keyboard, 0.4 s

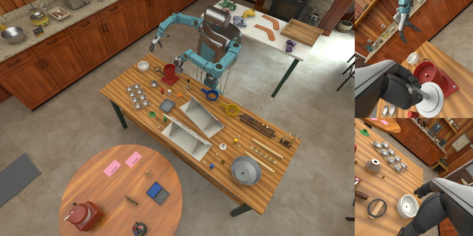R -215 1299 1671, 0 100 0, -82 0 -58, 96, tips 15 -12 123, 21 106 124, 4 106 125. L 13 1260 1373, 0 100 0, 81 0 -58, 7, tips 15 -36 123, 24 -59 125, 6 -58 124. Base. Camera 1527, 0 84 54, 100 0 0

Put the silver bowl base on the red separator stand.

L> a63 f11 w64 e13 x7
